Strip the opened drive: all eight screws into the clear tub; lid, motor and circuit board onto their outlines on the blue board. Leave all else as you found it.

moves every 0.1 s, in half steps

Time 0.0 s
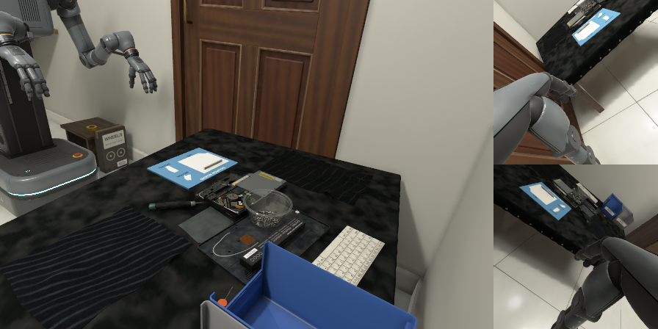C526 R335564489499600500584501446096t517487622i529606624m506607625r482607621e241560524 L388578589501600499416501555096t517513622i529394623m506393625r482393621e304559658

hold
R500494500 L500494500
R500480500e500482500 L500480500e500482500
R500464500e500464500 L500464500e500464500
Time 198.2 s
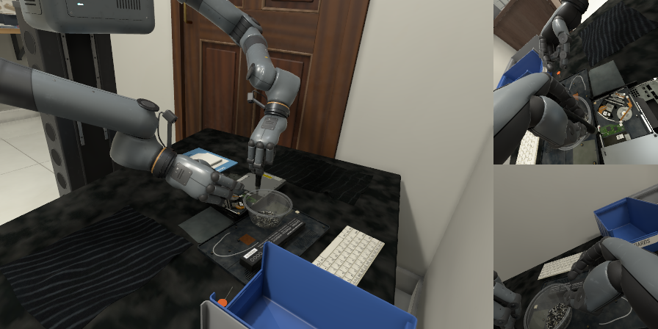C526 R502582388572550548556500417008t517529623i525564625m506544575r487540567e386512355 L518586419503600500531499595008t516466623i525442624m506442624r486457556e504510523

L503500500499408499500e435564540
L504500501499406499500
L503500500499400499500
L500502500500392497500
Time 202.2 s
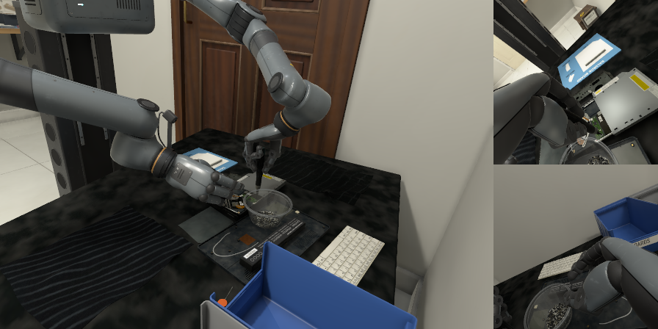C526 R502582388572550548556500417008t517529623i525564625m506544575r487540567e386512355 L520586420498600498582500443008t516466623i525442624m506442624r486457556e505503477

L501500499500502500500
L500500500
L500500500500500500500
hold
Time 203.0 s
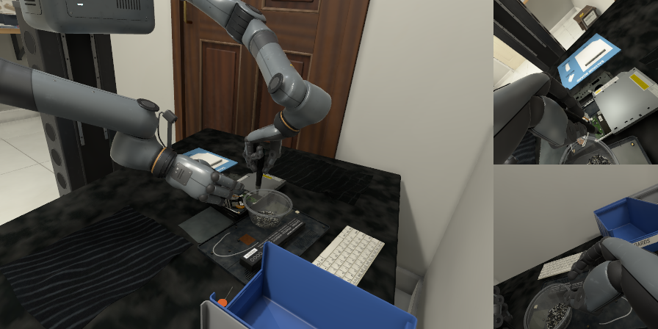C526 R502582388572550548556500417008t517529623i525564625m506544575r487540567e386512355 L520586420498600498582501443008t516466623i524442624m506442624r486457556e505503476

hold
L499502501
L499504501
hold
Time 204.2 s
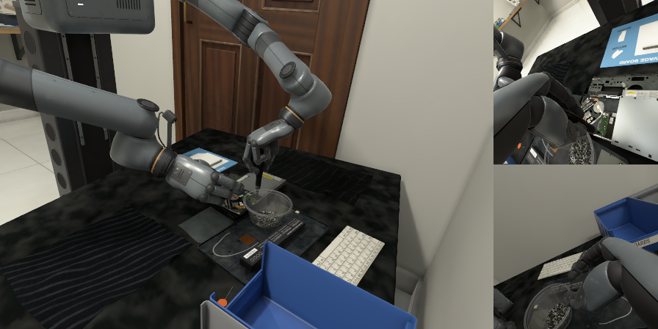C526 R502582388572550548556500417008t517529623i525564625m506544575r487540567e386512355 L519586420501600498597500526008t516466623i524442624m506442624r486457556e509507499

L497500497500406500500e497504595
L497500497499410499500
L496502496499412499500
L497500497499420499500
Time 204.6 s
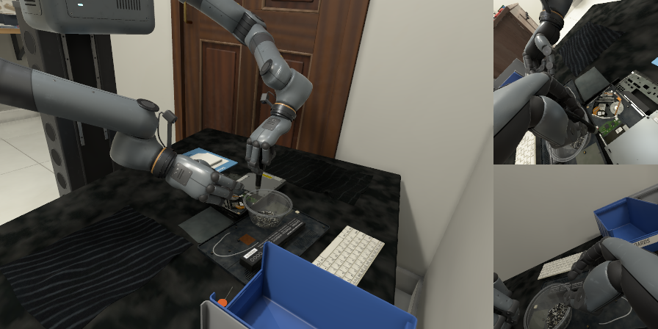C526 R502582388572550548556500417008t517529623i525564625m506544575r487540567e386512355 L518586419503600499558499581008t518466623i525442624m506442624r486457556e507507517

L499500499500428500500
L499500499497434500500
L500500500499438499500
L503500500499436499500
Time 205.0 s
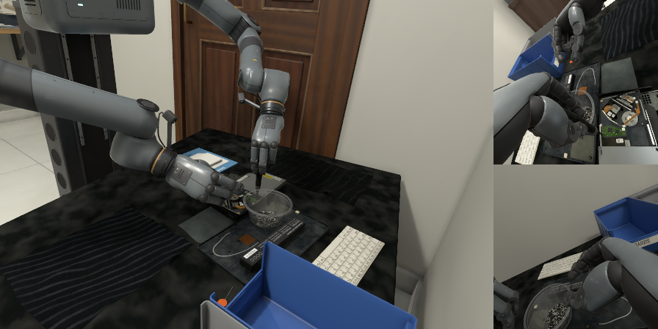C526 R502582388572550548556500417008t517529623i525564625m506544575r487540567e386512355 L518585419503600500511500599008t518466623i525442624m506442624r486457556e503510526

L501502499499432499500t504464482
L501502499500426497500
L500500500501424499500
L500500500501424499500
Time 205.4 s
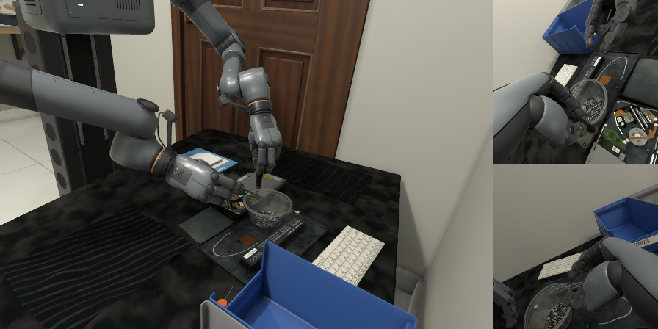C526 R502582388572550548556500417008t517529623i525564625m506544575r487540567e386512355 L518585418502600501459500591008t518466623i525442624m506442624r486457556e490524528

L501502499500422497500
L500502497500422497500
L499502499501422499500
L499502499501420499500
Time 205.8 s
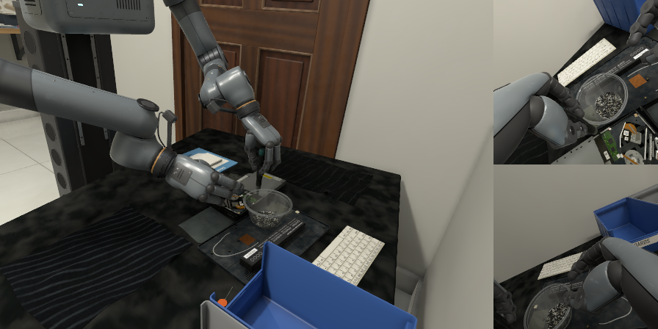C526 R502582388572550548556500417008t517529623i525564625m506544575r487540567e386512355 L518585418502600501419501559008t518466623i525442624m506442624r486457556e476536519

L500504500501420499500
L500502500503422500500
L499502499503424500500
L499502499503422500500e492500422
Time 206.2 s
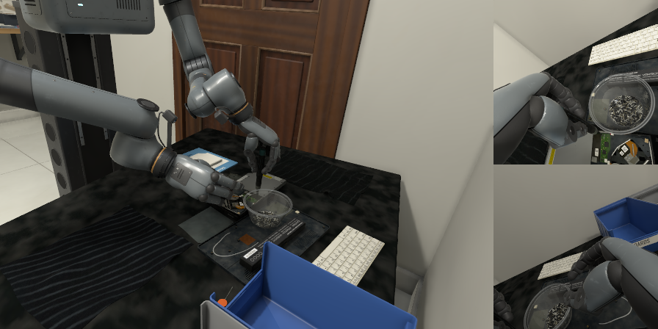C526 R502582388572550548556500417008t517529623i525564625m506544575r487540567e386512355 L519585418500600502400500497008t518466623i525442624m506442624r486457556e467542503

L497502500503424500500e504492428
L500496500503436500500
L500490500503456500500
L500484503501506499500
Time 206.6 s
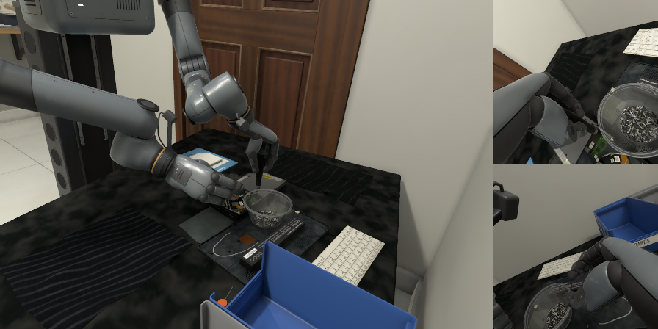C526 R502582388572550548556500417008t517529623i525564625m506544575r487540567e386512355 L519584418499600503412501452008t518466623i525442624m506442624r486457556e467540490

L500482506500556500500t503464483
L500488506500580503500
L500496503500578503500
L499500499500550500500
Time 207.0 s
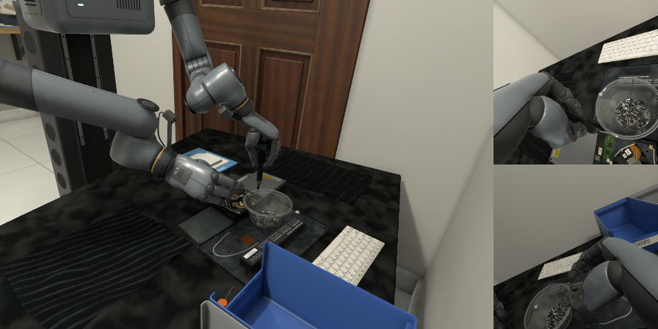C526 R502582388572550548556500417008t517529623i525564625m506544575r487540567e386512355 L519581419500600503400500499008t517466623i525442624m506442624r486457556e470540505

hold
hold
hold
L501500499500544503500
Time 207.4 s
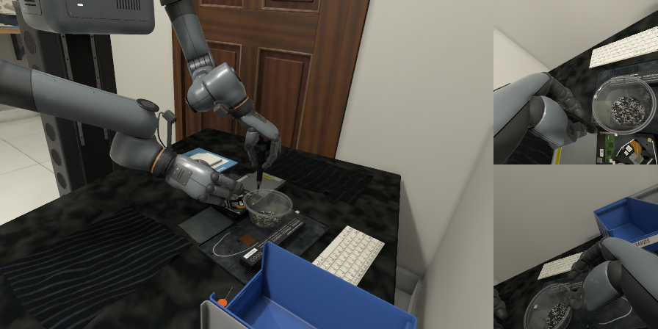C526 R502582388572550548556500417008t517529623i525564625m506544575r487540567e386512355 L519581418501600503400501507008t517466623i524442624m506442624r486457556e471540507

L501500496501588504500
L501500499503604506500e557458579
L504500499500608506500
L506500500497606509500
